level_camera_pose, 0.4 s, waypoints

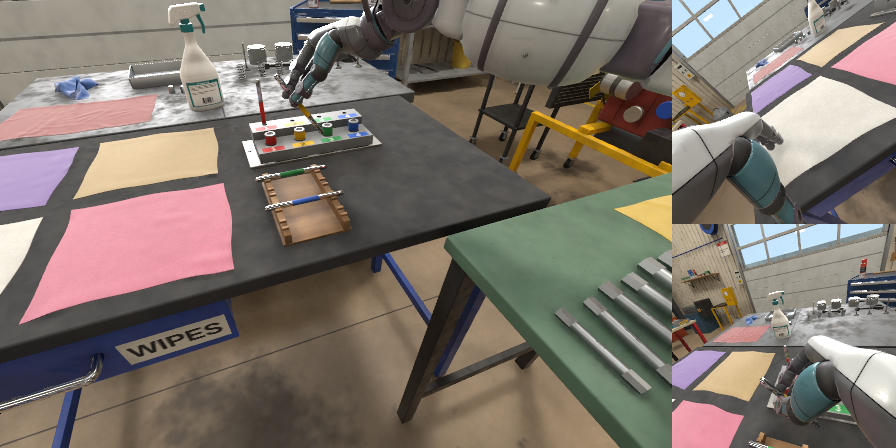R -76 204 603, -62 75 -24, -35 1 94, 4, tips 22 45 153, 31 68 154, 5 70 154. L -677 343 145, 0 100 0, 30 0 -96, 119, tips 21 13 152, 30 -130 154, 6 -130 154. Base. Head -17 41. Camera 1235, 0 66 75, 100 0 0
R481551401438575476465501594004t500500500i500500500m500500500 L331586286500600500530500404119t500500500i500500500m500500500 B500500500 E500500

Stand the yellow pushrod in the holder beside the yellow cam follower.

R478549418421553471466500594000t503519494i499486495m501493497
